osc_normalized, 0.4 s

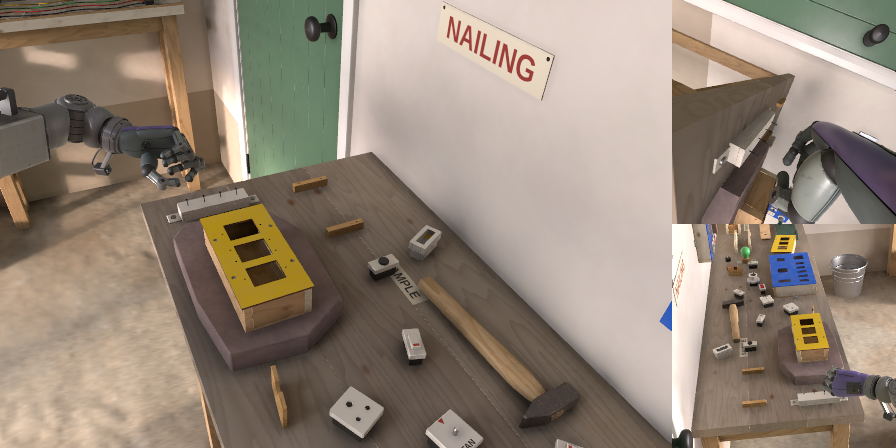R 675 315 74, 16 -94 -31, 99 16 3, 0, tips 17 36 104, 19 60 104, 6 37 86, -8 31 78, -18 32 71. Base. Camera 545 -482 601, 37 70 -62, 89 -44 3

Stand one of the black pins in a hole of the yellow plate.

[0.006, -0.001, -0.162, 0.000, 0.000, 0.000, 1.00, 0.000, 0.000, 0.000, 0.000, 0.000, 0.000, 0.000, 0.000, 0.000, 0.000, 0.000, 0.000, 0.000, 0.000, 0.000, 0.000, 0.000, 0.000]
